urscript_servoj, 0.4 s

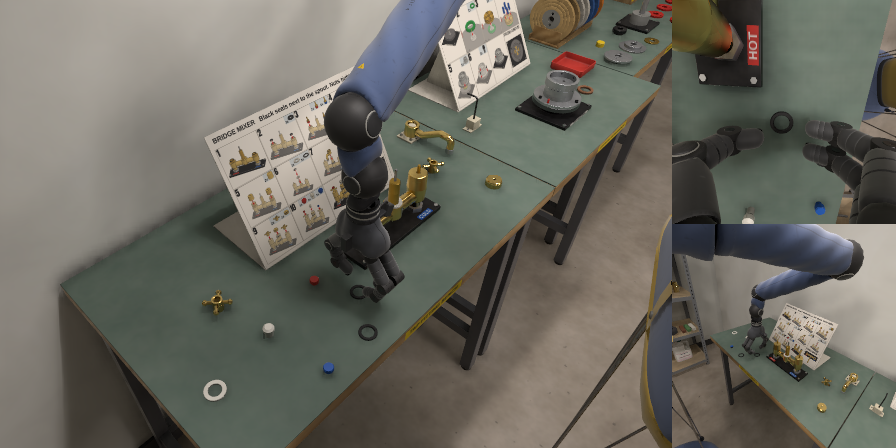R joints 85 31 -118 114 -63 -16 6, 595 -120 41, 0 1 -100, -96 28 0, 46, tips 0 -35 158, 15 34 160, -15 34 160. Torso joints 900. Camera 313 507 844, 34 -64 -69, -88 -47 0
servoj([1.4806, 0.5485, -2.0563, 1.9844, -1.1008, -0.2795, 0.1039])
rq_move(177)
set_thumb([0.000, -0.035, 0.158])
set_index([0.015, 0.034, 0.160])
set_middle([-0.015, 0.034, 0.160])
set_torso([0.900])

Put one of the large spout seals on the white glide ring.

servoj([1.4538, 0.5489, -2.0667, 1.9557, -1.0734, -0.2974, 0.0724])
rq_move(178)
